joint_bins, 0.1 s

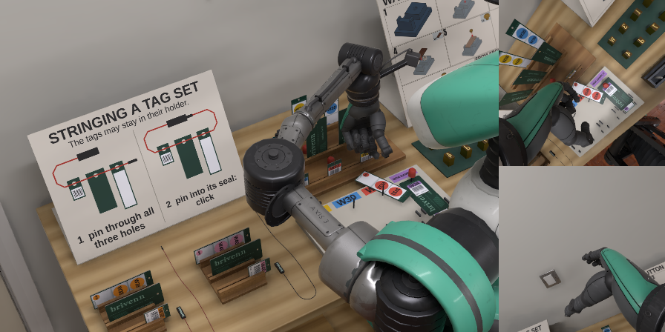R joints 95 83 -41 140 -128 75 -58, 457 -237 1324, 80 49 -34, 59 -75 31, 96, tips 15 -12 123, 21 106 124, 4 106 125, -13 107 122, -28 104 102. L joints 100 -3 -89 77 99 -92 52, 361 -144 963, -62 28 -73, -63 39 67, 29, tips 16 -17 107, 16 -78 109, 6 -44 74, -10 -40 66, -22 -39 60. Torso joints 237. Camera -266 766 1995, 54 -49 -69, -71 -70 -7

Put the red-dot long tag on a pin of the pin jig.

128 128 128 128 128 128 128 255 128 128 128 128 128 128 128 128 128 128 128 128 128 128 128 126 131 129 133 124 135 118 73 128 129 128 128 128 122 128 128 128 128 128 128 128 128 128 128
